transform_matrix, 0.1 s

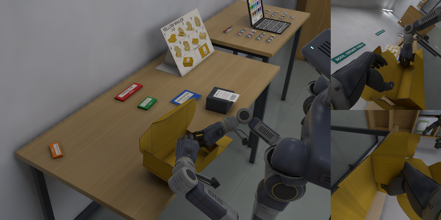R 517 -122 34, 81 1 -58, -1 100 0, 0, tips 16 39 124, 21 52 126, 4 50 125, -12 50 121, -27 48 109. L 436 101 171, 43 -52 -74, -15 77 -63, 57, tips 15 -13 124, 21 -82 125, 4 -88 125, -12 -87 122, -28 -88 109. Base. Camera -26 977 1040, 44 -69 -57, -84 -54 1
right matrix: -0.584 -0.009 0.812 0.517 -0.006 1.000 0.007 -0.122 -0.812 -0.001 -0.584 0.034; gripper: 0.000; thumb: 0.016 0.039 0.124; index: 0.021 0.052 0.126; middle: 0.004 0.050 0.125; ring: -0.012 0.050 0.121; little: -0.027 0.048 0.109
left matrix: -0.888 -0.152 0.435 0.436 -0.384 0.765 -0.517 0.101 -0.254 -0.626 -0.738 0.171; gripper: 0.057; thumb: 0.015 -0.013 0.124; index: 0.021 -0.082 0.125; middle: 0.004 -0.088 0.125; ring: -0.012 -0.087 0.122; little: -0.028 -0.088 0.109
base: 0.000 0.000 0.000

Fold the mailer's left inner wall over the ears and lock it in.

right matrix: -0.578 -0.012 0.816 0.516 -0.007 1.000 0.010 -0.122 -0.816 0.000 -0.578 0.029; thumb: 0.018 0.074 0.105; index: 0.019 0.028 0.114; middle: 0.005 0.040 0.120; ring: -0.012 0.047 0.120; little: -0.024 0.046 0.108
left matrix: -0.892 -0.042 0.451 0.450 -0.308 0.785 -0.537 0.147 -0.331 -0.618 -0.713 0.182; gripper: 0.064; thumb: 0.015 -0.007 0.124; index: 0.021 -0.086 0.125; middle: 0.004 -0.086 0.125; little: -0.027 -0.088 0.109
